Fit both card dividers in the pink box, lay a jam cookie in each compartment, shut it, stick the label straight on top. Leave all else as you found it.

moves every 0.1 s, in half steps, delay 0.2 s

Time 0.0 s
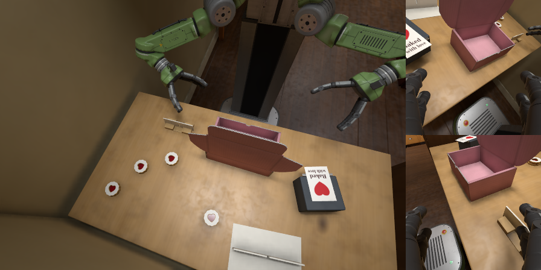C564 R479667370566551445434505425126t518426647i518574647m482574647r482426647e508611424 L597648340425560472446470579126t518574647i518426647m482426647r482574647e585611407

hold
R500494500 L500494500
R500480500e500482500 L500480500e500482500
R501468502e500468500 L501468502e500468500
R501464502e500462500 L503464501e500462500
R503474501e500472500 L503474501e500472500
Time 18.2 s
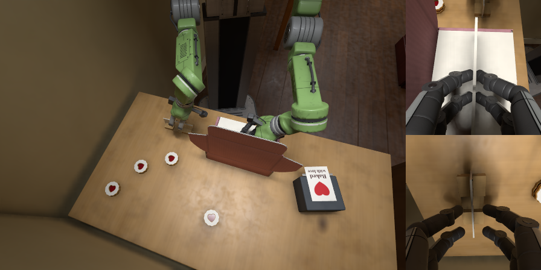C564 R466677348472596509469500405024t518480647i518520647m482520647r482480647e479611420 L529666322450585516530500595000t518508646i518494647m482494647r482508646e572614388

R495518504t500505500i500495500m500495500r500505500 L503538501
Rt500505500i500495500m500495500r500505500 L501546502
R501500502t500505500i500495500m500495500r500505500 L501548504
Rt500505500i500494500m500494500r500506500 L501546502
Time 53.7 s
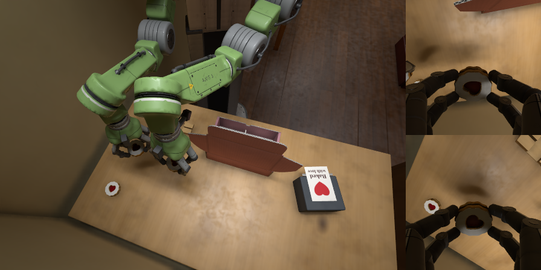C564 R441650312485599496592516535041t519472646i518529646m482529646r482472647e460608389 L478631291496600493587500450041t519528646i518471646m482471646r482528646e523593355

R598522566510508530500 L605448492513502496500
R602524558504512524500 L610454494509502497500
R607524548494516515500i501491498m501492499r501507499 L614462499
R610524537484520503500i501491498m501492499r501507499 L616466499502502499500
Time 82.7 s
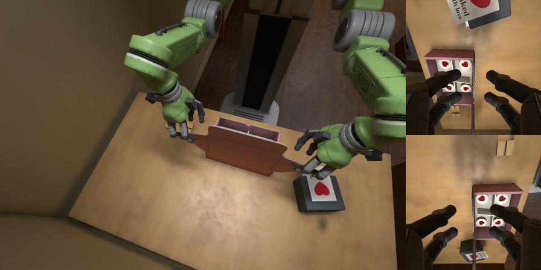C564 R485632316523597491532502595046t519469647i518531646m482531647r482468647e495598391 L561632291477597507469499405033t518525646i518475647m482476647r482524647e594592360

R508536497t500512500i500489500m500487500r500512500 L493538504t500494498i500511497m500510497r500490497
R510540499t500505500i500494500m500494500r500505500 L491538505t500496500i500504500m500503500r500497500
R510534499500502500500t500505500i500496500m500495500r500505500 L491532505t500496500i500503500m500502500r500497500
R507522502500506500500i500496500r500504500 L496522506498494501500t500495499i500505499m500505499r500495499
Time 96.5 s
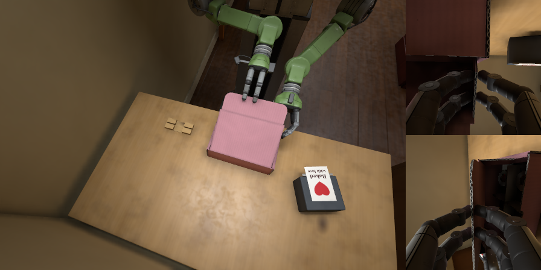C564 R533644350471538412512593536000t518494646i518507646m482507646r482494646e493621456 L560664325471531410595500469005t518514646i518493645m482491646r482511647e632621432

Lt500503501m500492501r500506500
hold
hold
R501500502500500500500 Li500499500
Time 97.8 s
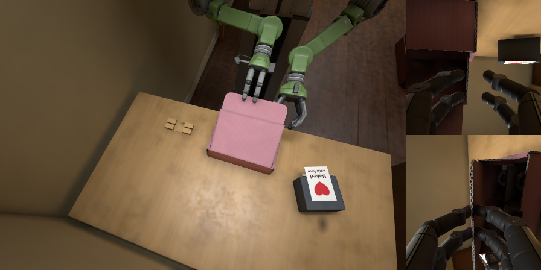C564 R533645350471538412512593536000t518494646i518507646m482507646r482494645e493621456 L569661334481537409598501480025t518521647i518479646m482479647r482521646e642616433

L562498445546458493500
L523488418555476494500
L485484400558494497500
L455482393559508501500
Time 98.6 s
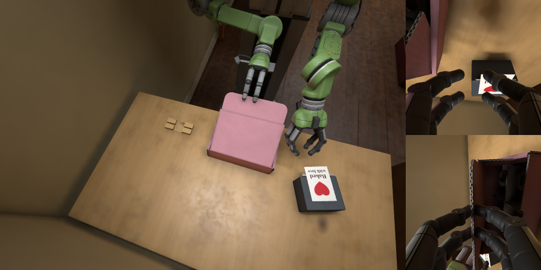C564 R533644350471538412512593536000t518494646i518507646m482507646r482494645e493621456 L571660305498588452600501497025t518521647i518479646m482479647r482521646e604618404

L416512446545524521500
L407514449544528523500
Re500498500 L402516453541530526500e453452368
L402516459537528528500
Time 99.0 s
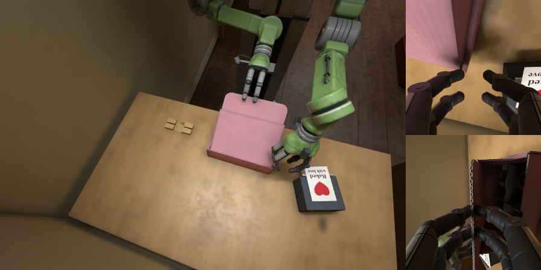C564 R533645350471538412512593536000t518494646i518507646m482507646r482494645e493621456 L554663294480597484597517482025t518521647i518479646m482479647r482521646e594610376

L408520470532524525500
L425532492521518518500
L447548512513510513500
Re501510502 L467552526e490502491
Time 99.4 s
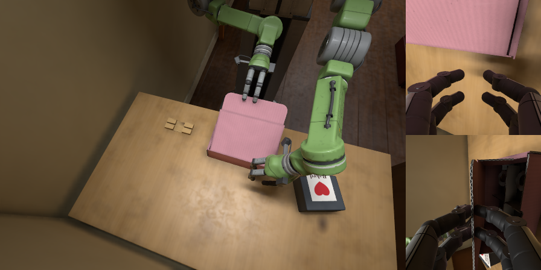C564 R533645350471538412512593536000t518494646i518507646m482507646r482494645e493621456 L535667288464593510588538472025t518521647i518479646m482479647r482521646e585599354

L481544525
L491526518498500501500
hold
hold
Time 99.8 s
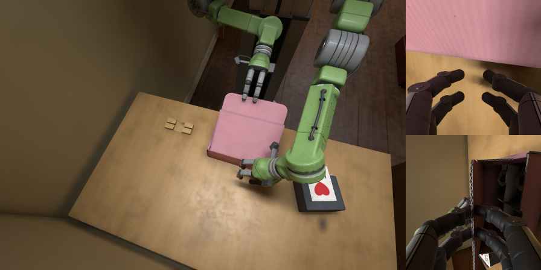C564 R533645350471538412512593536000t518494646i518507646m482507646r482494645e492622456 L530676292461591513587541472025t518521647i518479646m482479647r482521646e583600353

hold
R503502501494500502500e500498500 L505500509e503514508
R503504501487502504500 L507498515
R503508501477502508500 L508500516
R503510501468500511500 L506498513
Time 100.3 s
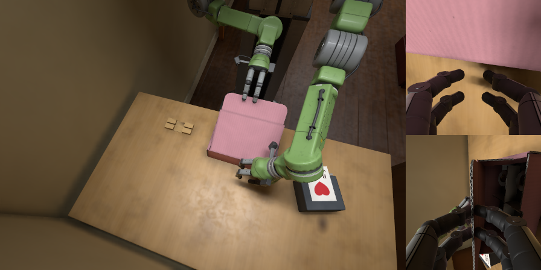C564 R533645350471535411511594534000t518494646i518507646m482507646r482494645e492622455 L530676293461591513587541472025t518521647i518479646m482479647r482521646e584603355

R501510502462500513500
R501510502460500512500
R501510502460500512500i500471483m500471483
R501510502462500513500
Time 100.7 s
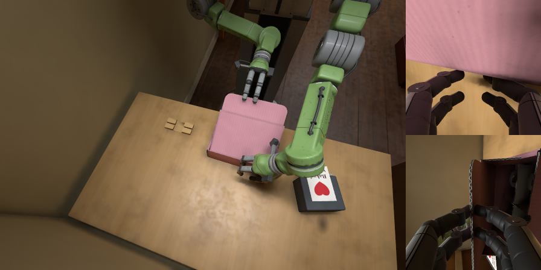C564 R533646350468513406504599512000t518494646i518507646m482507646r482494646e492625454 L531676295461591513587541471025t518521647i518479646m482479647r482521646e585604357

R503510501464500512500
R502510499468500511500
R502510499473500509500t500524485r500530481
R501510497481500506500
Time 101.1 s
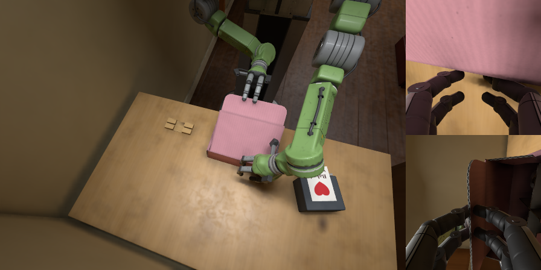C564 R533648350469487406496599487000t518493647i518507646m482507646r482493646e495628451 L531676295461591513587541471025t518521647i518479646m482479647r482521646e585604357

R499512496487500504500 L501500504
R499514496491500503500
R498518494
R497520491 L501500504
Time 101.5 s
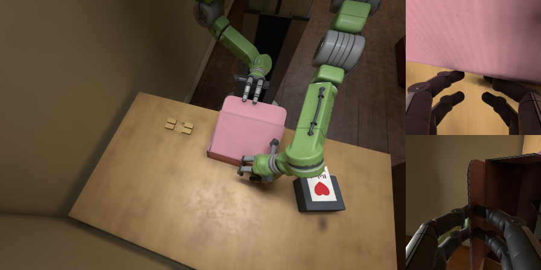C564 R533650350470474408492597476000t518493647i518506646m482506646r482493646e499630449 L531676295461591513587541471026t518521647i518480646m482479647r482521646e585604357

R496522489i500473484m500473484 Li500499500
R496522487
R497520484501500497500
R495520480503500497500 Lt501498499
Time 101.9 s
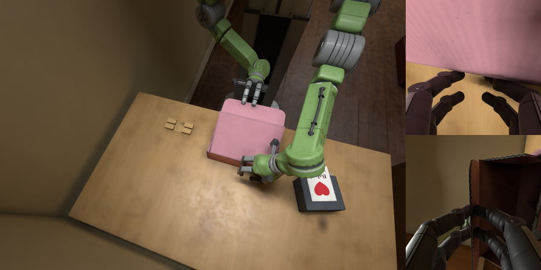C564 R532653349470472409491596474000t518494646i518506646m482506646r482494645e501631448 L531676295461591513587541471026t518522647i518480646m482479647r482521646e585603357

R495516479506500498500i500471482m500472483r500528483 Li500499501
R493514479508500497500 Li500498501
R493512479508502497500i500469481m500470481r500526484
R493512479507502496500
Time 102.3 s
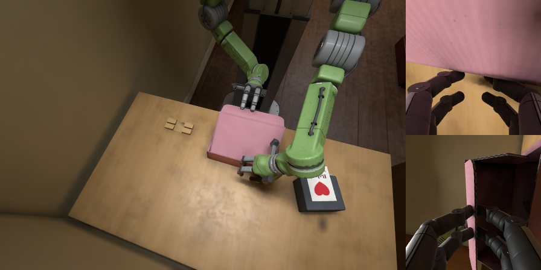C564 R531657346470474408491596475000t518495645i518508647m482508647r482495644e503631447 L531676295461591513587541471026t518522646i518480646m482479647r482521646e585603357

R494510483508502497500t500520489i500468480m500468480 Lt500498500
R496508487508500497500
R497508491 Lt500497500
R497506492506502498500
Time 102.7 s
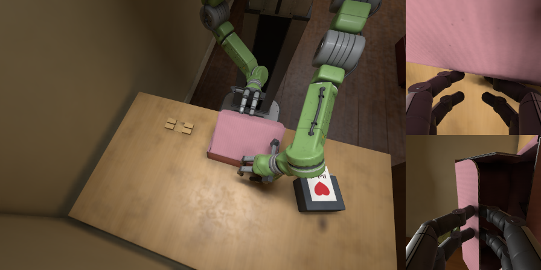C564 R531658343470476408492597477000t518496645i518509648m482509648r482494644e504631447 L531676295461591513587541471026t518522647i518480647m482479647r482521646e585603356

Ri500467478m500467478r500526486 Lt501497499
Li500498500
R499502496508502497500t500514493i500473485m500474485r500520491
R499492498513502496500t500505498i500490496m500490496r500507498
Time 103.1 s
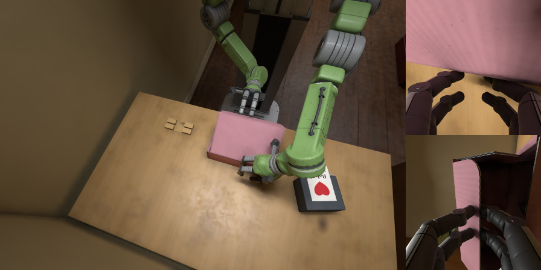C564 R530658342470477407493597478000t518497645i518510648m482510648r482494644e504631447 L531676295461591513587541471026t518521647i518479647m482479647r482521646e585603356

R500480500521502493500t500499500i500501500m500501500r500499500
R499476504528502490500t500499500i500501500m500501500
R502474506536502488500t500498499i500501499m500502499r500498500
R503474508542500486500t500498499i500502499m500502499r500497500
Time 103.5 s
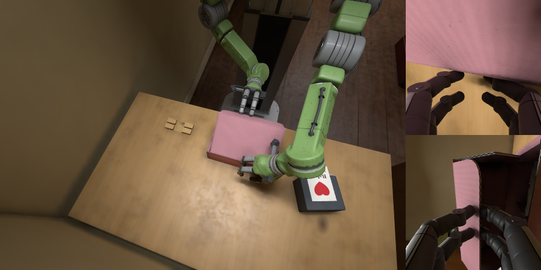C564 R530656342469485406495599486000t518495645i518511649m482511649r482494644e500629450 L531676295461591513587541471026t519521646i518479647m482479647r482521646e585604357

R503474509544500485500t500494500i500506499m500506499r500492501
R503476509545500485500t500485502i500512499m500510499r500483502
R505474509547500484500t500476502i500514499m500514499r500480502 Lt500499500
R506472511549500483500t500472501i500515499m500515499r500480502
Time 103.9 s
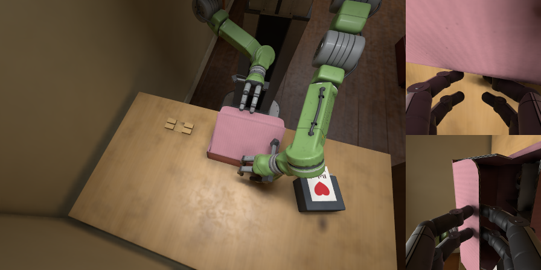C564 R531652344468515406505599514008t518491644i518515648m482515647r482489644e496625455 L531676295461591513587541471025t519520646i518479647m482479647r482521646e585604357

R506470511549500483500r500488501
R504468505542500486500t500495501r500495501
R501466496533500487500t500505501i500502500 Lt500501501
R496458489536500488500e543498471 Li500500501e499498498
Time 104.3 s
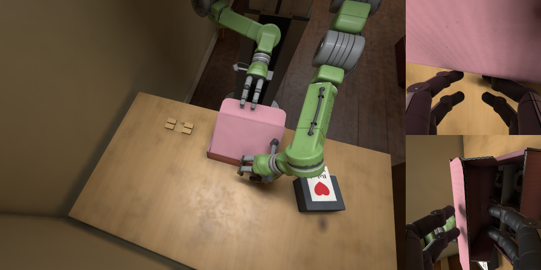C564 R531648346472548417515588546052t518462646i518530647m482530646r482469646e498621455 L531676295461591513587541472025t519519646i518478647m482479647r482521646e585604357

R495448485542500486500t500504500e555496450
R494436477544500485500
R494434468542500486500 Lt500501500
R487446456534500488500 Li500501499
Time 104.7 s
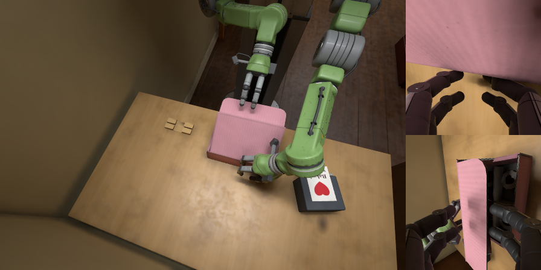C564 R530639344478571433522571567047t518469647i518531647m482531646r482469647e508619446 L531676295461591513587541472026t519520647i518478647m482479647r482521646e585603357

R484466453523500492500
R487484468511500496500
R496496489
Rm500496500
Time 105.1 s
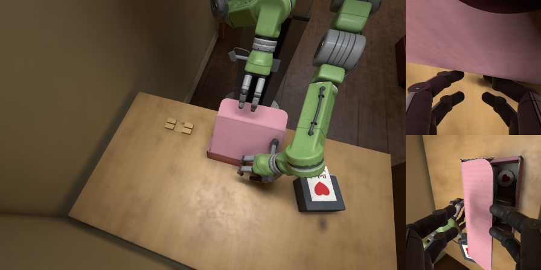C564 R528630335483584449527553580047t518469647i518532647m482534646r482469647e516614430 L531676295461591513587541472025t519521647i518480646m482479647r482521646e585603356

hold
R502502499m500495501 Li500498500
R495508485500494500500m500495500 Li500498501
R488516472499490498500m500494500
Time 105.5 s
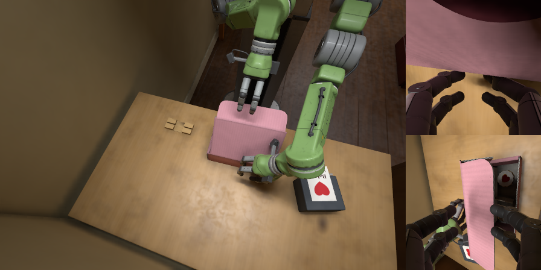C564 R527630335483585450526553581047t518469647i518532647m482534647r482469647e516614430 L531676295462591514587541472025t519521647i518480646m482479647r482521646e585602356

R494532481501492497500m500492500 Li500497501
R503550503502498499500i500497499m500490499 Li500495501
R508560516502500499500m500488499 Li500494501
R507562521504502499500m500490499 Li500493501
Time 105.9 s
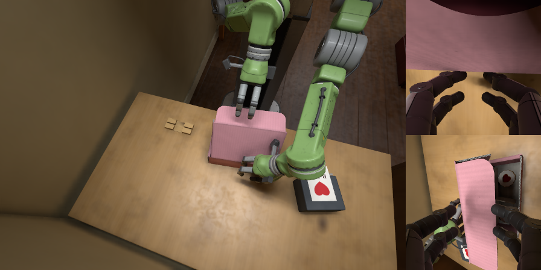C564 R526634331487586451522550583047t518469647i518532647m482536647r482469647e515615429 L531676294462591514587541472023t519521647i518483646m482479647r482521646e584602355

R506562517504502499500m500495499
R504564511504500499500m500499500 Li500495501
R503576509503500501500m500505501r500504501 Li500494502
R499572504497500503500m500506501r500504502
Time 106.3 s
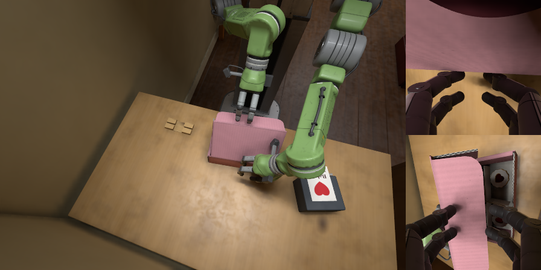C564 R527644334488587452524550583046t518469647i518530646m482525646r482464646e514618434 L531676295462591513587541472025t519521647i518480646m482479647r482521646e585602356

R502550506485500505500i500501500r500500501
R501534510477500508500m500503500
R501520510475500506500
R501514508477500506500r500497501
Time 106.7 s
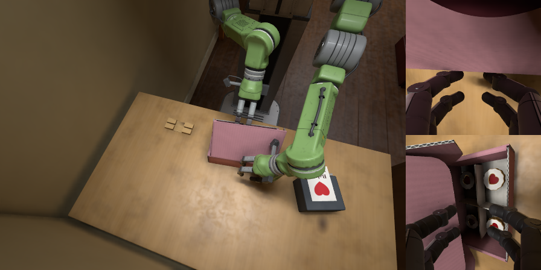C564 R528656335486584447522555581045t518469647i518531646m482530647r482472647e512621441 L531676295461591513587541472028t519521647i518477647m482479647r482521646e585603356

R503518508473500507500 Li500498500
R503526509467500509500r500496501
R503528509472500510500
R503522509479500507500 Li500499500
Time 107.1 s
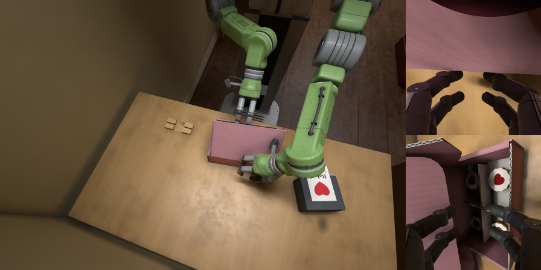C564 R528660336482572433519569569046t518469647i518531646m482531647r482471647e507623450 L531676295461591513587541472028t519521647i518477647m482479647r482521646e585603357

R503518509486500503500r500497500
R503516509r500497500
R501510508511500496500 Li500499500
R501504508527500493500 Li500500501
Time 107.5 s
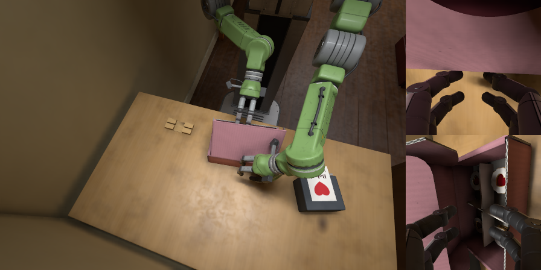C564 R528664338479561424516579559046t518469647i518531646m482531647r482469647e504624454 L531676295461591513587541472028t519521647i518477647m482479647r482521646e585603357

R502500506537500490500 Li500501500
R504500505537500490500
R504506505525500494500
R504512505
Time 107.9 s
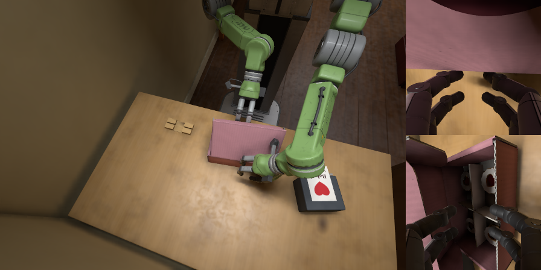C564 R528666339483575436520567572046t518469647i518531646m482531647r482469647e508623449 L531676295462591513587541472027t519521647i518478647m482479647r482521646e585603356

R502510506r500499500
Rr500499499
R501500502r500500499
hold
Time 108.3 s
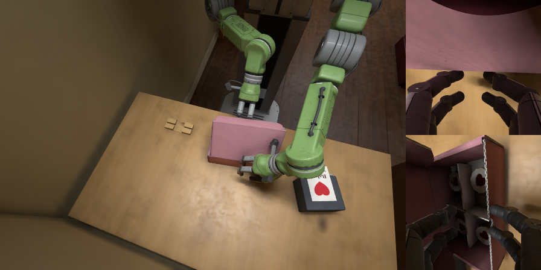C564 R529668340484580442521561577046t518469647i518531646m482531647r482468647e509623448 L531676295462591513587541472027t519521647i518479647m482479647r482521646e585603356

R501500502
R504496518
R507490533 Li500501499
R514470546506496498500r500501501
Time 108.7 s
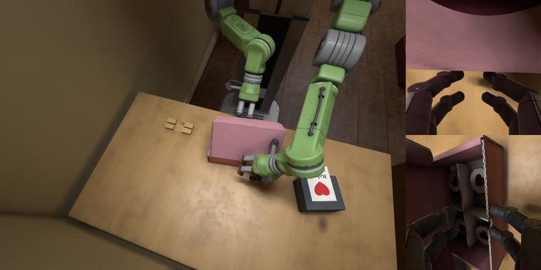C564 R529668342484580442521560577046t518469647i518531646m482531647r482468646e508623449 L531676295462591513587541472027t519521647i518479647m482479647r482521646e585603356

R516444547510492499500
R518418540516488497500
R518402528520488495500r500501500
R513392508523492494500
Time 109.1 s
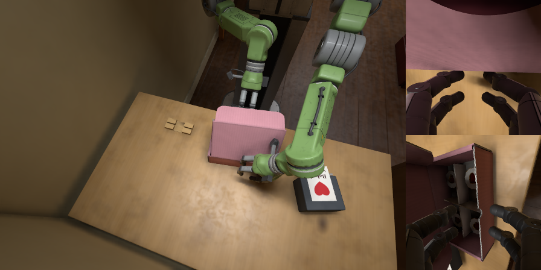C564 R532658350488583446518556581046t518469647i518531646m482531647r482469647e506620452 L531676295461591513587541472026t519521647i518480646m482479647r482521646e585603357

R506392487528494495500
R498400463528496495500 Li500500501
R490414440526498495500
R485444418520500497500
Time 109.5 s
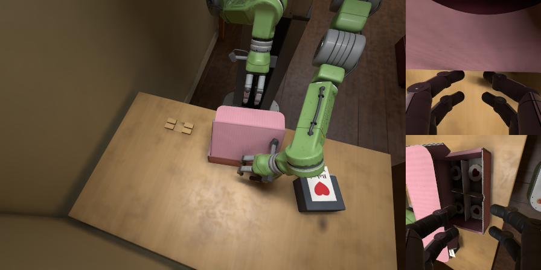C564 R533637349494592460516540590046t518469647i518531646m482531647r482469647e513613439 L531676295461591513587541472026t519521647i518479646m482479647r482521646e585603357

R482474403516500499500
R480492397512500498500
R481494401508500497500
R486496420506500498500
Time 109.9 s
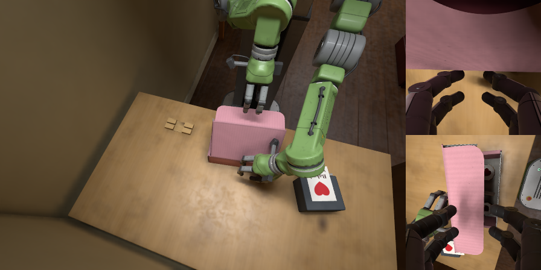C564 R530630330495596473516527595046t518469647i518531646m482531647r482469647e518604415 L531676295461591513587541472026t519521647i518479647m482479647r482521646e585603357

R490498446
R495500474500500500500
R498500494
hold
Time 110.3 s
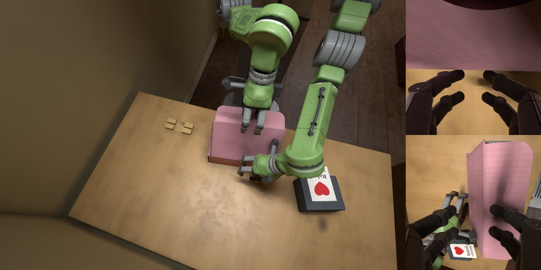C564 R528630318496597477516523596046t518469647i518531646m482531647r482469647e519599403 L531676295461591513587541472026t519521647i518479647m482479647r482521646e585603357

hold
hold
hold
R501510497
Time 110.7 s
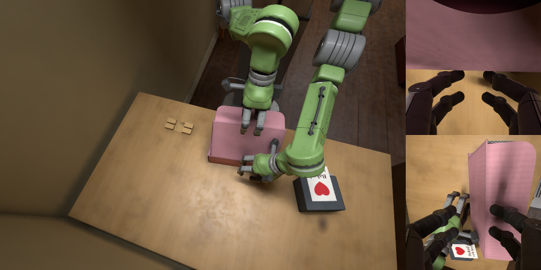C564 R528630318496597476517524596046t518469647i518531646m482531647r482469647e519600403 L531676295461591513587541472026t519521647i518480647m482479647r482521646e585603357

R501522496
R500528500e501520496 Le499496496
R501524508500500500500
R503520516502500499500
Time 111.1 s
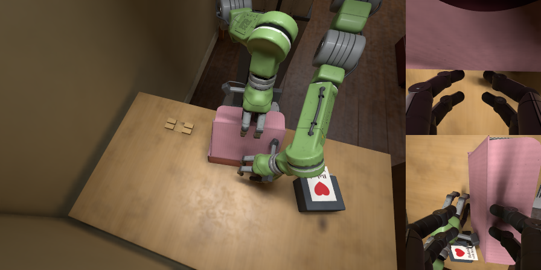C564 R528633317496597476517524596046t518469647i518531646m482531647r482469647e519602403 L531676295461591513587541472026t519521647i518480647m482479647r482521646e585603357

R505520520504500499500
R503520522504500501500i500501501
R503522522504500501500m500505501
R503522522504500501500
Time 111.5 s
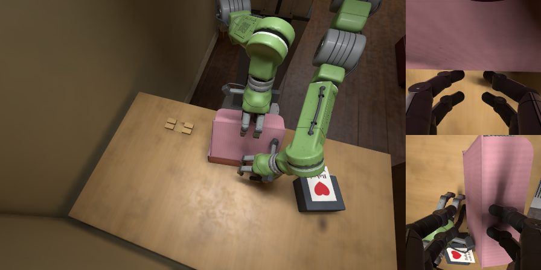C564 R529637320497598478517522596045t518469647i518530646m482527646r482469647e519604405 L531676295461591513587541472026t519521647i518480647m482479647r482521646e585603357

R503520520504500499500m500506501
R503518520504500499500m500505501
R503520520504500499500m500501501
R504518518504500501500m500499500
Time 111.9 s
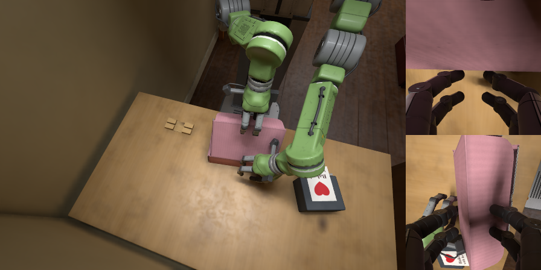C564 R529640324497598481517519597046t518469647i518531646m482533647r482469647e518605408 L531676295461591513587541472026t519521647i518480647m482479647r482521646e585603357

R503516516504500501500m500498500
hold
hold
hold
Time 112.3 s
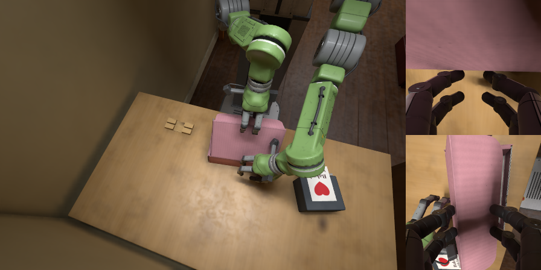C564 R530643326497599483517517597048t518467647i518531647m482532647r482467647e518606409 L531676295461591513587541472026t519521647i518480647m482479647r482521646e585603357

R501488508t500502500 L509488490
R501470510t500503500r500503500 L523476480501498504500
R501454510 L551466487503494514500e537510502
R499448509499502498500t500501500m500499500r500501500 L578462505506490523500e559528524
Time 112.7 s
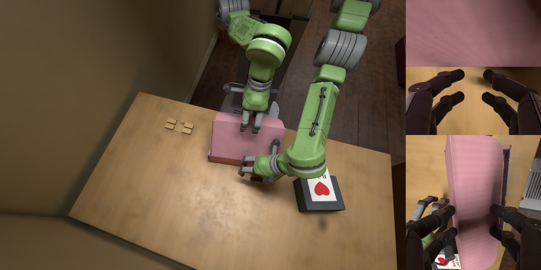C564 R530640327497599484517517597047t518468647i518531647m482532647r482468647e518604409 L533674293461591513587542472026t519521647i518480647m482479647r482521646e586602356

R482452510502504493500 L594458515510488528500
R460462513504506486500t500499500 L596454516510484528500
R427486514507510477500 L595456519510480528500
R401504512508514468500 L589456527510478528500
